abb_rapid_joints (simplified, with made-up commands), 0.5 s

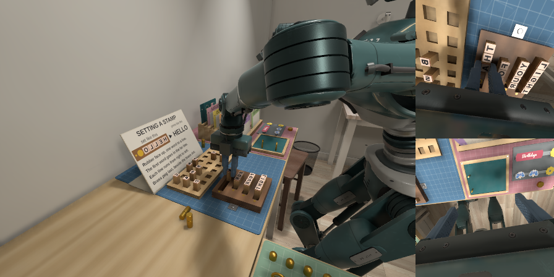R joints 95 39 -77 126 103 -101 88, 331 -118 231, 0 0 -100, 0 -100 0, 110. L joints 96 48 -116 110 -94 69 -34, 421 210 46, 0 0 -100, -100 10 0, 15. Torso joints 379. Base. Camera 281 717 387, 35 -84 -40, -92 -38 -1
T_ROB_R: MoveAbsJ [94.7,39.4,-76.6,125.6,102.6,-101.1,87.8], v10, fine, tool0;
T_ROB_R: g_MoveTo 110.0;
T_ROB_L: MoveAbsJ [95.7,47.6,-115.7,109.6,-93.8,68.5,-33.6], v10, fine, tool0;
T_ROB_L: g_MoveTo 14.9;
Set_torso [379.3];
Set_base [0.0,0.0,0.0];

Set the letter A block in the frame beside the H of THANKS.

T_ROB_L: MoveAbsJ [94.9,47.3,-115.9,109.2,-94.4,67.8,-33.5], v20, fine, tool0;
T_ROB_L: g_MoveTo 0.0;
Set_base [-0.1,0.0,0.0];
